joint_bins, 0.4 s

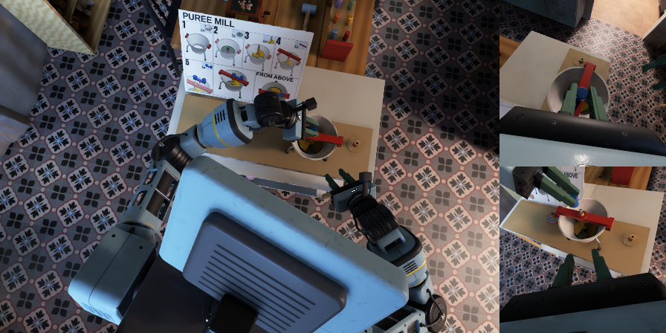R joints 64 49 -36 131 -122 75 17, 483 -160 195, 51 48 -71, 69 -73 0, 34. L joints 85 13 -51 84 -112 70 -18, 597 -52 192, 23 -68 -69, -95 -32 0, 21. Torso joints 422. Base. Camera 265 27 1073, 17 7 -98, 38 -93 0

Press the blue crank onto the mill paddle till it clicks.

128 128 128 128 128 128 128 78 127 121 124 121 124 123 127 0 128 128 128 128
